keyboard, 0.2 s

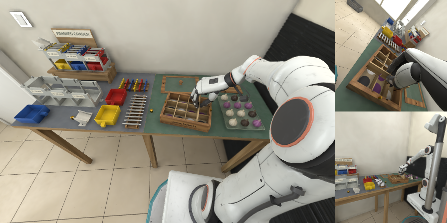R 179 508 469, -7 99 11, -97 -10 23, 0, tips 21 57 176, 33 76 178, 8 76 177, -14 61 79, -32 60 72. Base. Camera 614, 0 77 64, 100 0 0

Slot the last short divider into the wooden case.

> f3 s1 k2
